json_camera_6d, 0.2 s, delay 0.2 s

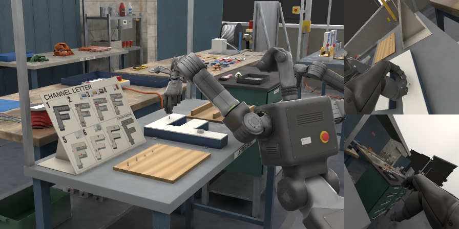R 637 -179 2287, -11 58 81, -13 -81 57, 86, tips 15 -4 124, 21 98 125, 4 97 125, -13 98 122, -27 94 107. L -10 -20 2007, 0 97 26, 26 -25 93, 19, tips 15 -27 124, 24 -62 126, 6 -62 125, -10 -43 56, -22 -42 51. Base. Camera 566, 1 -97 -25
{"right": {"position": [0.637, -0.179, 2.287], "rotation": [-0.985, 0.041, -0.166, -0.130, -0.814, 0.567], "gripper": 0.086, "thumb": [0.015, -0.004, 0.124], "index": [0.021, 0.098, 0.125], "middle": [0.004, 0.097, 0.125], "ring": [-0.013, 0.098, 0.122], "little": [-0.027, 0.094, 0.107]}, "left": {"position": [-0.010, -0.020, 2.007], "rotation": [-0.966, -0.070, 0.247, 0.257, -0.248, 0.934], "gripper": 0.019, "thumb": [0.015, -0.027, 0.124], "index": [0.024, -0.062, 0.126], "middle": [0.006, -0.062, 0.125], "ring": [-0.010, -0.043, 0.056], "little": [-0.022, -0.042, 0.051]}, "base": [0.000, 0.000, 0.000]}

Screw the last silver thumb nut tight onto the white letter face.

{"right": {"position": [0.637, -0.180, 2.286], "rotation": [-0.985, 0.042, -0.166, -0.130, -0.814, 0.566], "gripper": 0.086, "thumb": [0.015, -0.003, 0.124], "index": [0.021, 0.098, 0.125], "middle": [0.004, 0.096, 0.125], "ring": [-0.013, 0.097, 0.122], "little": [-0.028, 0.098, 0.105]}, "left": {"position": [-0.013, -0.012, 2.009], "rotation": [-0.974, -0.063, 0.219, 0.228, -0.248, 0.942], "gripper": 0.005, "thumb": [0.017, -0.039, 0.121], "index": [0.023, -0.053, 0.123], "middle": [0.006, -0.058, 0.123], "ring": [-0.010, -0.043, 0.056], "little": [-0.022, -0.042, 0.051]}, "base": [0.000, 0.000, -0.001]}
